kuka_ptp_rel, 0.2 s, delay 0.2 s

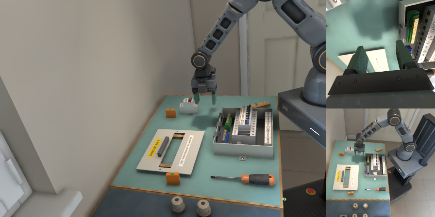R joints 31 33 109 1 38 89, 434 -225 122, 0 1 -100, -86 51 1, 61. Torso joints 547. Base. Camera 739 797 703, -10 -87 -49, -97 20 -16

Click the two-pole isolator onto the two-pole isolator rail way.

PTP_REL {A1 2.81, A2 5.90, A3 -10.57, A4 -0.31, A5 4.17, A6 -5.03}
